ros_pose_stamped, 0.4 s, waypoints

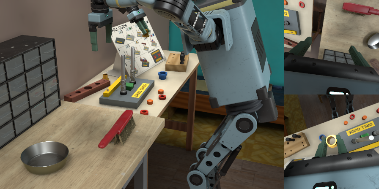R 464 -205 299, -57 7 -82, 12 99 0, 27. L 408 438 404, 0 0 -100, 0 100 0, 110. Base. Camera -208 1657 786, 32 -86 -40, -94 -35 0
right_pose: {position: {x: 0.4643, y: -0.2050, z: 0.2988}, orientation: {x: -0.059, y: -0.951, z: -0.019, w: 0.303}}
right_gripper: {position: 0.0273}
left_pose: {position: {x: 0.4085, y: 0.4378, z: 0.4044}, orientation: {x: 0.001, y: -1.000, z: 0.000, w: 0.000}}
left_gripper: {position: 0.1100}
base: {forward: 0.0000, left: 0.0000, turn_left: 0.000}

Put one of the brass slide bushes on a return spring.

right_pose: {position: {x: 0.4852, y: -0.1073, z: 0.2957}, orientation: {x: -0.294, y: -0.905, z: -0.099, w: 0.291}}
right_gripper: {position: 0.0245}
left_pose: {position: {x: 0.4083, y: 0.4378, z: 0.4043}, orientation: {x: 0.001, y: -1.000, z: 0.001, w: 0.000}}
